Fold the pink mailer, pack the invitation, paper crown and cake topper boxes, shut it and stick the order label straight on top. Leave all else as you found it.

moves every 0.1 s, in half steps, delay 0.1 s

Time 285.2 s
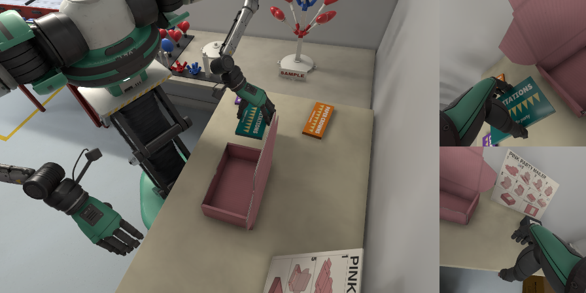C553 R423656305509599509578498438073t515503624i521591625m504591625r487591622l472593608e319583329 L508668399500600500406500533092t515508624i521399626m504402625r488402622l472404607e519587475

L463492394
L463496394e500510374
L463498394e491508378
L464498393e481510386
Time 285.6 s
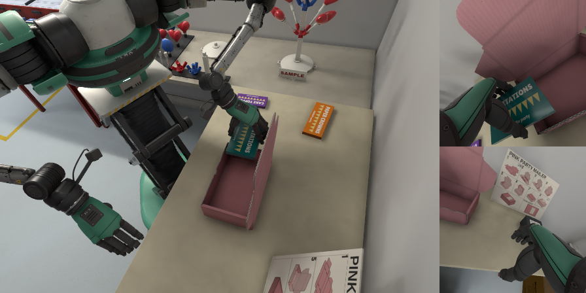C553 R423656305509599509578498438073t515503624i521591625m504591625r487591622l472593608e319583329 L501667377500600500406500533092t515508624i521399626m504402625r488402622l472404607e520589450

L464498393e473514393
L463498394e466514398
L465498400e462512408
L476496432i499502501m501504501r499503501
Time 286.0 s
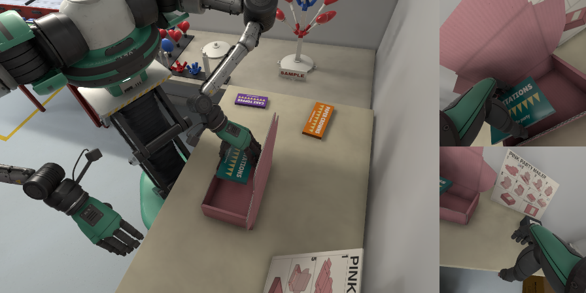C553 R423656305509599509578498438073t515503624i521591625m504591625r487591622l472593608e319583329 L493667355500600500406500533092t515508624i521399626m504402625r488402622l472404607e514592429

hold
hold
Lt498489502r500502500
L501500503
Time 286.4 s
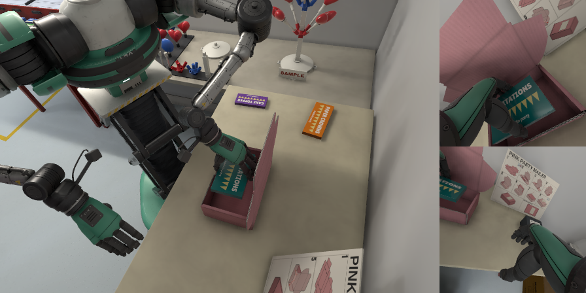C553 R423656305509599509579498438073t515503624i521591625m504591625r487591622l472593608e319583329 L491667349500600500406500533092t515507624i520399626m504401626r487401622l472404607e513592426

hold
hold
L500500500
hold
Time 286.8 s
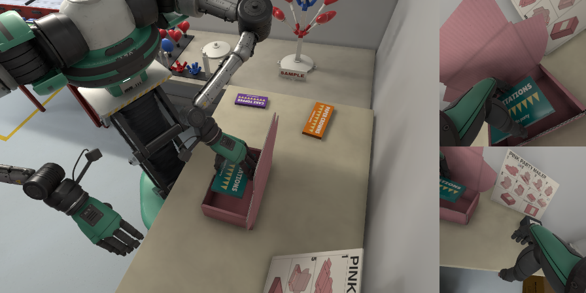C553 R423656305509599509578498438073t515503624i521591625m504591625r487591622l472593608e319583329 L491667349500600500406500533092t514507624i520399626m504401626r487401622l472404607e513592426

hold
hold
L506528497
L512556495
L511574497
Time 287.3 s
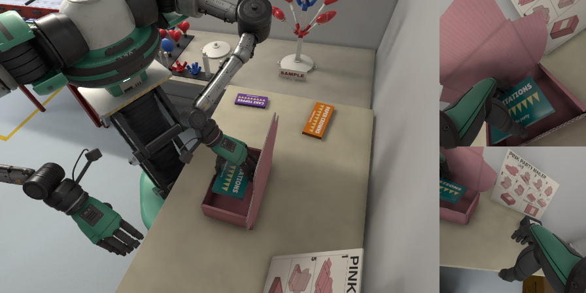C553 R423656305509599509578498438073t515503624i521591625m504591625r487591622l472593608e319583329 L492672349500600500406500533092t514507624i520399626m504401626r487401622l472404607e512595426

L505572498t500490502i500504501m500506500r501504501e485530489
L503564499
L503552499
L502542501
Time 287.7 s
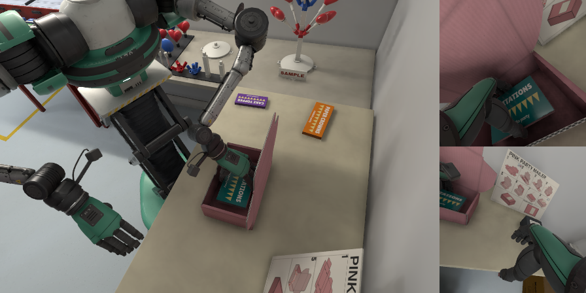C553 R423656305509599509578498438073t515503624i521591625m504591625r487591622l472593608e319583329 L493686349500600500406500533092t514507624i520400626m504401625r488401622l472404607e509601425

L500530500i500502501m500505500r500502500
L499516502
L500506500
hold
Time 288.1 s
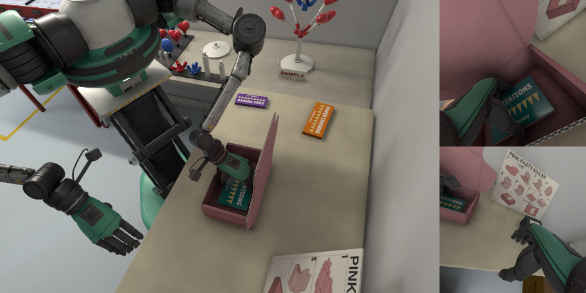C553 R423656305509599509578498438073t515503624i521591625m504591625r487591622l472593608e319583329 L493689349501600499406501533093t514508624i520399626m504402625r488402622l472404607e508603424

hold
Lt499492502m501503501l500499500
Lt500497500i500501500m500501500r500501500
Lt501500500i500499500m500499500r500499500
L499506502t500501500i500498500m500498500r500498500l500499500
Lt500501500m500497500r500497500l500498499
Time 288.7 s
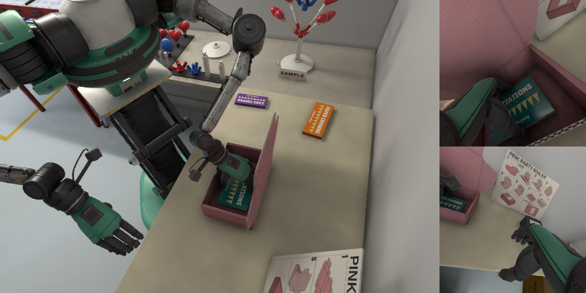C553 R423656305509599509578498438073t515503624i521591625m504591625r487591622l472593608e319583329 L493689348501600499406501533096t514511623i520398625m503402625r487401622l472403606e508603424

Lt500501500m500496501r500497500l500498499
Lt500502500m500495501r500496500l500497498
Lt500502499m500494500
Lm500494500
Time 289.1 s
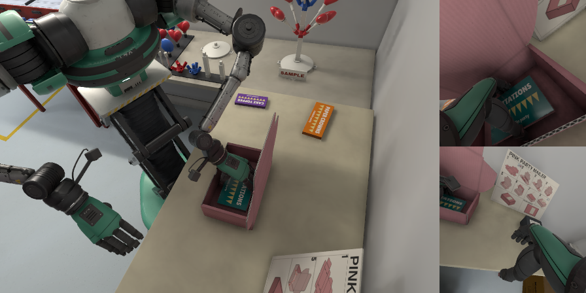C553 R423656305509599509578498438073t515503624i521591625m504591625r487591622l472593608e319583329 L493689349501600499406501533096t514512623i520397625m503399625r487396622l473403606e508604424

Lt500501500m500494500
hold
Lm501494500
hold
hold
hold
Lm500497500
hold
hold
Lm500498500
hold
hold
hold
Lm500499501
hold
hold
hold
Lm499499500
Lm499500500
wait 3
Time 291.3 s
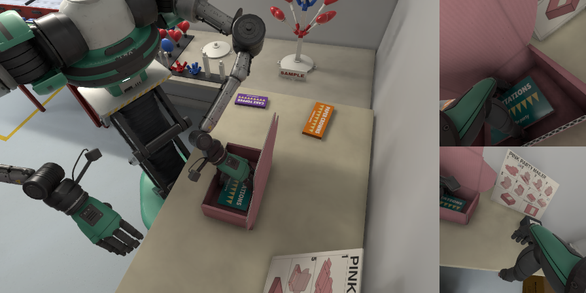C553 R423656305509599509578498438073t515503624i521591625m504591625r487591622l472593608e319583329 L493689348501600499406501533096t514513623i520397625m504396625r487396622l473403606e508604424

hold
hold
hold
hold
Lm500501500
hold
hold
Lm500501501
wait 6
Lm500501501
hold
hold
hold
hold
L501502503
L499484502
L498460503m500502500
L497426505i500499500m500498500r500498500l499495497e518460508
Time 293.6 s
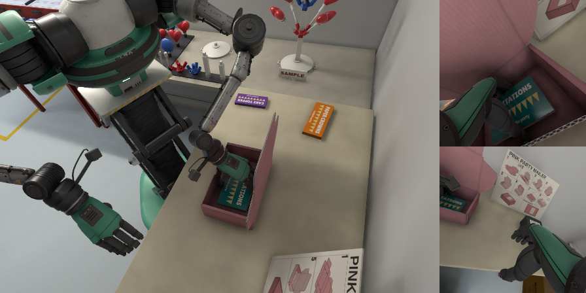C553 R423656305509599509578498438073t515503624i521591625m504591625r487591622l472593608e319583329 L493688349501600500406501533096t514513623i520397625m504397626r487396622l473403606e509602425

L496406511i500498499m500497499r500497500l499493497e523450513
L503412527t501499500e527452529
L509434549i501499500l500494497
L522462575m500499500
